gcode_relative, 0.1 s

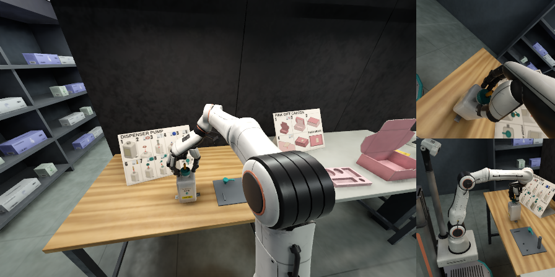R 546 176 924, 1 1 -100, -10 100 1, 51, tips 21 30 176, 34 103 178, 9 103 178, -14 57 94, -31 55 84. Base. Camera 32 144 1374, 87 -13 -48, -14 -99 0

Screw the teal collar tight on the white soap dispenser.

G91 G1 X-0.6 Y-0.2 Z-0.2 A0.0 B0.0 C0.0 S51.3
